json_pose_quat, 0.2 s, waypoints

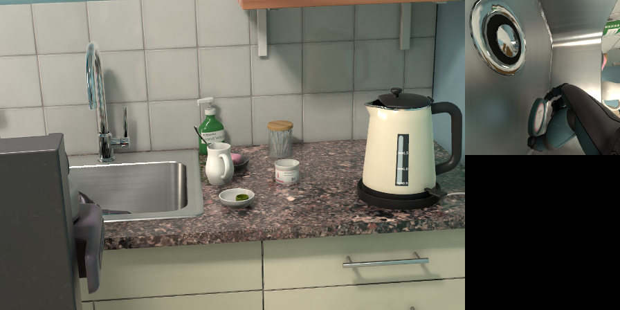R 643 -137 34, -49 -49 -72, 71 -71 0, 49, tips 15 4 124, 15 90 125, 7 45 63, -10 43 56, -22 42 51. Camera -1260 -211 920, 94 -11 -31, -13 -99 -3
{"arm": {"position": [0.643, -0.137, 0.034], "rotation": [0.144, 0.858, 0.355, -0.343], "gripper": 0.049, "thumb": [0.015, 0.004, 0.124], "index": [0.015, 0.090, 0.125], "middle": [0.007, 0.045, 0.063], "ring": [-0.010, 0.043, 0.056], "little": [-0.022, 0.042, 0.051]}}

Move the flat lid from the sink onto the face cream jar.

{"arm": {"position": [0.642, -0.136, 0.064], "rotation": [0.144, 0.856, 0.357, -0.344], "gripper": 0.034, "thumb": [0.016, 0.025, 0.123], "index": [0.017, 0.067, 0.124], "ring": [-0.011, 0.043, 0.055], "little": [-0.021, 0.041, 0.052]}}
